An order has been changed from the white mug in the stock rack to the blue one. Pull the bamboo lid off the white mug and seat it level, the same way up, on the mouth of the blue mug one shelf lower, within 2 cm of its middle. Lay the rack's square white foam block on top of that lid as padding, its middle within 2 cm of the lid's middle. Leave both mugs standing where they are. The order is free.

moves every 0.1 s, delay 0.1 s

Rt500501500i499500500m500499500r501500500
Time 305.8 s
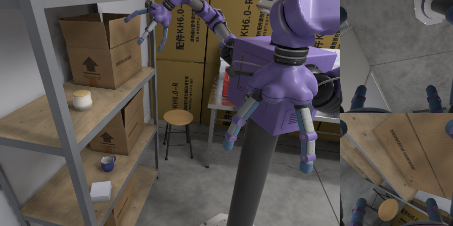C529 R470551553434574514508488599195t500390679i609500679m500609679r391500679 L561576358500600500470500595195t500610679i610500679m500390679r390500679

R497502495498498500500t500512500i488500500m500488500r512500500
R493505487496495499500
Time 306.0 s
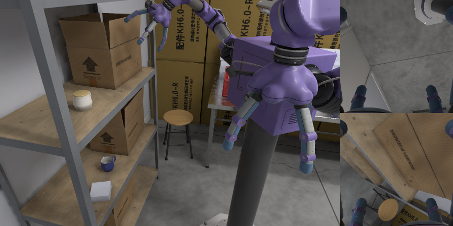C529 R470551553434574514508488599195t500391679i609500679m500609679r391500679 L561576358500600500470500595195t500610679i610500679m500390679r390500679

R488508480493492498500t500510500i489500500m500489500r511500500
R485509473491490498500t500506499i490500499m500490499r510500499
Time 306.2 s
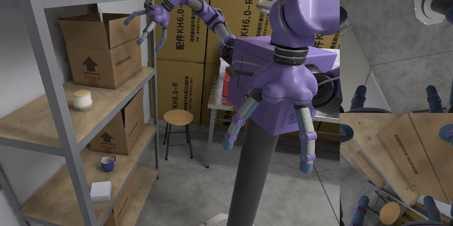C529 R468552549434575508504492600177t500402679i598500679m500598679r402500679 L561576358500600500470500595195t500610679i610500679m500390679r390500679

R482510470488489497500t500505500i489500500m500489500r511500500
R481510468487489496500t500505500i489500500m500489500r511500500
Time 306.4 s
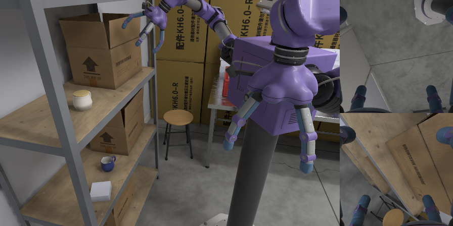C529 R464555543435576498496499600168t500405679i593500679m500593679r407500679 L561576358500600500470500595195t500610679i610500679m500390679r390500679

R481509468486489496500t500507500i488500500m500488500r512500500
R481507468485490497500t500508500i489500500m500489500r511500500
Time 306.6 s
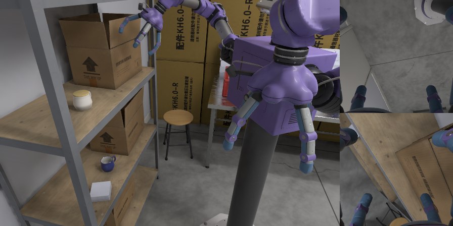C529 R461557536439578486489509599159t500408679i586500679m500586679r414500679 L561576358500600500470500595195t500610679i610500679m500390679r390500679

R480506468484490498500t500509500i489500500m500489500r511500500
R480505469485490499500t500509500i488500500m500488500r512500500
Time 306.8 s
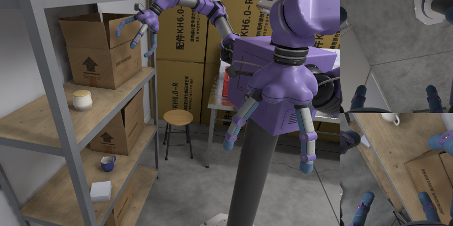C529 R457559528442577474482520596146t500413679i579500679m500579679r421500679 L561576358500600500470500595195t500610679i610500679m500390679r390500679

R480505469485491500500t500509500i490500500m500490500r510500500
R480505469484491501500t500509500i495500500m500495500r505500500
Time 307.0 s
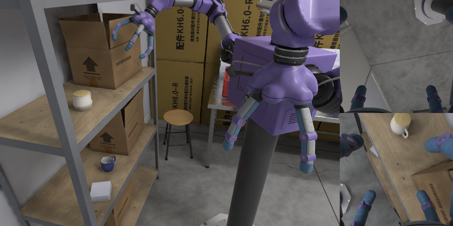C529 R453560521445575462476530592134t500419679i572500679m500572679r428500679 L561576358500600500470500595195t500610679i610500679m500390679r390500679

R481505471484491502500t500509500i497500500m500497500r503500500
R481506472485491503500t500509500
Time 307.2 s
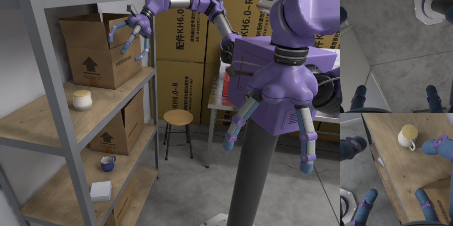C529 R449561514448569450470540587125t500424679i569500679m500569679r431500679 L561576358500600500470500595195t500610679i610500679m500390679r390500679

R482508473485492505500t500500499i495500500m500495500r505500500
R483510475485493506500t500503500i490500499m500490499r510500499
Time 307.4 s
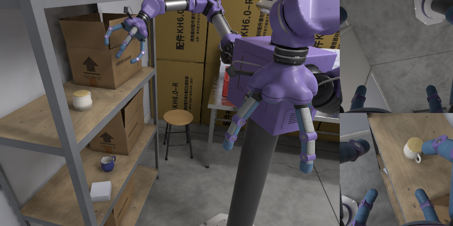C529 R445562508450563440464548580119t500430679i568500679m500568679r432500679 L561576358500600500470500595195t500610679i610500679m500390679r390500679

R484511479484494507500t500502500i497500500m500497500r503500500
R485511482484495508500t500508500i495500499m500495499r505500499
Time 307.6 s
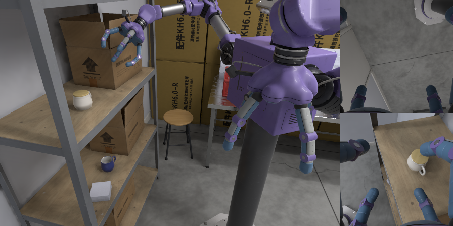C529 R442564503451554432458554573114t500429679i563500679m500563679r437500679 L561576358500600500470500595195t500610679i610500679m500390679r390500679

R485512486484498509500t500502500i506500500m500506500r494500500
R485513491484500510500
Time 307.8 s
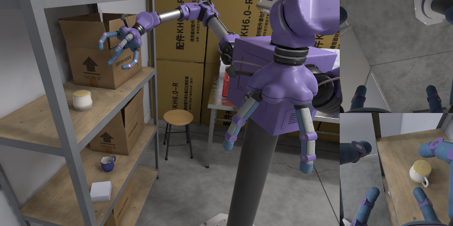C529 R438566499450542424453560565109t500434679i562500678m500562678r438500678 L561576358500600500470500595195t500610679i610500679m500390679r390500679

R485515496485504510500
R485516500485507509500
